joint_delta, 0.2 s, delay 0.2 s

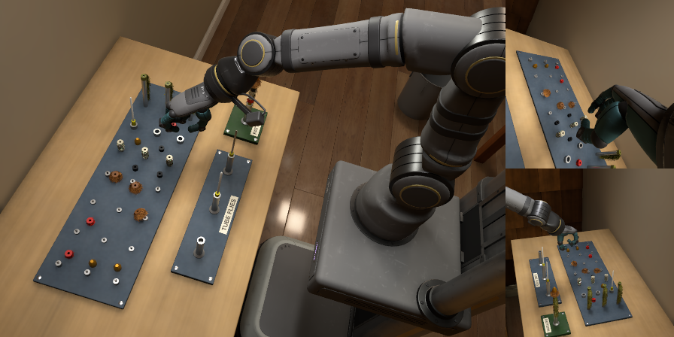R joints 4 2 -1 120 42 26 -64, 490 29 166, 8 -1 -100, 90 43 7, 7, tips 15 26 91, 15 53 92, 5 37 62. Torso joints 508. Base. Camera 345 479 802, 0 -55 -84, -95 -25 16

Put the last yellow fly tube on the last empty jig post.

R557742473219538590443499t500500500i500499500m500500500 B500500500
